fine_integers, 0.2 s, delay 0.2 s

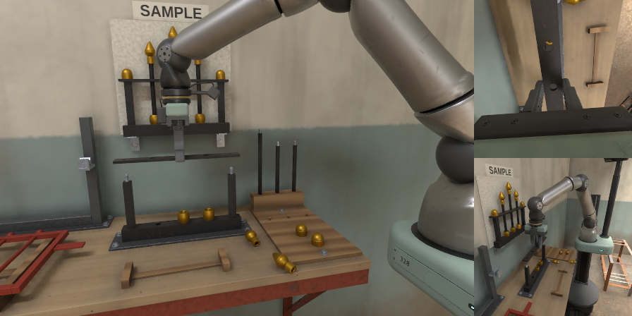R 549 -280 195, 0 0 -100, -1 100 0, 30. Base. Camera 550 364 312, -21 -96 -19, -98 21 -1
54936,-28036,19526,210,-31403,-46,2984,0,0,0

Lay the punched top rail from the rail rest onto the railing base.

54871,-28268,17980,15,-31397,-58,1944,-7,-4,0
